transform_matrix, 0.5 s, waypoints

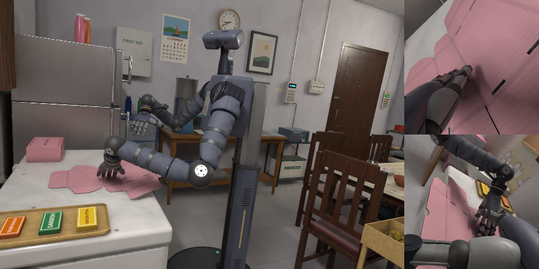R 404 -63 992, 1 17 -99, 9 98 17, 96, tips 113 -10 60, 26 137 105, 4 154 102, -17 144 99, -38 123 85. L 489 226 845, 0 5 -100, -28 96 5, 30, tips 56 -104 74, 27 -144 97, 4 -153 102, -18 -144 97, -40 -121 87. Base. Camera 313 1218 1281, -15 -97 -19, -99 13 10
right matrix: -0.996 0.088 0.010 0.404 0.088 0.982 0.165 -0.063 0.005 0.165 -0.986 0.992; gripper: 0.096; thumb: 0.113 -0.010 0.060; index: 0.026 0.137 0.105; middle: 0.004 0.154 0.102; ring: -0.017 0.144 0.099; little: -0.038 0.123 0.085
left matrix: -0.959 -0.282 0.003 0.489 -0.282 0.958 0.050 0.226 -0.017 0.047 -0.999 0.845; gripper: 0.030; thumb: 0.056 -0.104 0.074; index: 0.027 -0.144 0.097; middle: 0.004 -0.153 0.102; ring: -0.018 -0.144 0.097; little: -0.040 -0.121 0.087
base: 0.000 0.000 0.000

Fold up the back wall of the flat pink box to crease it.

right matrix: -0.964 0.264 -0.013 0.394 0.265 0.963 -0.051 -0.028 -0.001 -0.052 -0.999 0.937; thumb: 0.121 -0.001 0.034; index: 0.027 0.143 0.097; middle: 0.004 0.153 0.102; ring: -0.018 0.148 0.094; little: -0.039 0.125 0.082
left matrix: -0.963 -0.267 -0.027 0.485 -0.268 0.958 0.100 0.228 -0.001 0.104 -0.995 0.836; gripper: 0.015; thumb: 0.056 -0.103 0.074; index: 0.027 -0.143 0.096; middle: 0.009 -0.134 0.119; little: -0.040 -0.123 0.084
